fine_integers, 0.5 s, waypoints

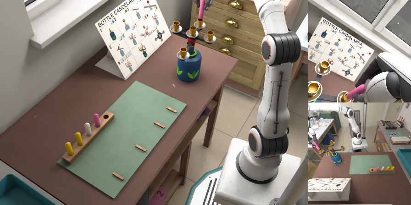R 472 -458 1105, 2 1 -100, 94 -34 1, 5, tips 17 48 176, 23 84 178, 9 64 89, -15 61 80, -31 59 72. Camera 188 834 1934, 24 -62 -75, -93 -37 1
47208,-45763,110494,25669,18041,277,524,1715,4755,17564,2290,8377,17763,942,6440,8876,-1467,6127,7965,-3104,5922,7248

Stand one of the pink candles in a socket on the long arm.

47201,-45727,109308,25667,18035,271,0,1959,5855,17262,2392,7339,17409,938,6379,8907,-1503,6178,7926,-3011,5893,7307
